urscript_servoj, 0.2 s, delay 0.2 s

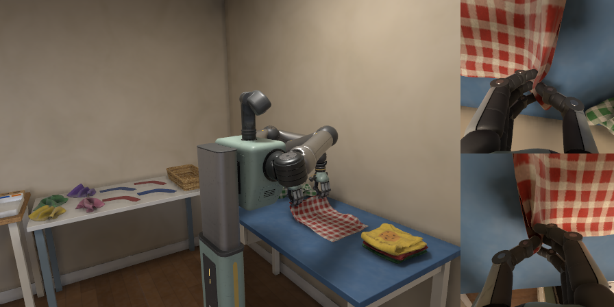R joints 105 -14 -110 88 -72 12 -78, 436 127 927, 6 -7 -100, -2 -100 6, 0, tips 0 -4 141, 23 4 144, 0 13 147, -23 4 144. L joints 99 16 -113 67 -72 18 52, 643 123 927, 0 -5 -100, 0 100 -5, 1, tips 0 6 141, 23 -8 145, 0 -13 147, -23 -5 144. Torso joints 744. Base. Camera -678 -1049 1559, 51 84 -21, 85 -53 -5
servoj([1.8295, -0.2444, -1.9165, 1.5273, -1.2496, 0.2170, -1.3607]) # right
rq_move(255) # right
set_thumb([0.000, -0.004, 0.141]) # right
set_index([0.023, 0.004, 0.144]) # right
set_middle([0.000, 0.013, 0.147]) # right
set_ring([-0.023, 0.004, 0.144]) # right
servoj([1.7277, 0.2747, -1.9691, 1.1612, -1.2547, 0.3066, 0.9061]) # left
rq_move(252) # left
set_thumb([0.000, 0.006, 0.141]) # left
set_index([0.023, -0.008, 0.145]) # left
set_middle([0.000, -0.013, 0.147]) # left
set_ring([-0.023, -0.005, 0.144]) # left
set_torso([0.744])
set_base([0.000, 0.000, 0.0000])

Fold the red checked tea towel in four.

servoj([1.8639, -0.0807, -1.8763, 1.7161, -1.2338, 0.1838, -1.3291]) # right
set_thumb([0.000, 0.010, 0.134]) # right
set_index([0.023, -0.002, 0.142]) # right
set_middle([0.000, -0.002, 0.141]) # right
set_ring([-0.023, -0.002, 0.142]) # right
servoj([1.7989, 0.1396, -2.0513, 1.1130, -1.2513, 0.3997, 0.9827]) # left
rq_move(255) # left
set_thumb([0.000, -0.008, 0.133]) # left
set_index([0.023, 0.001, 0.141]) # left
set_middle([0.000, 0.002, 0.141]) # left
set_ring([-0.023, 0.001, 0.141]) # left
set_base([0.000, 0.000, 0.0001])
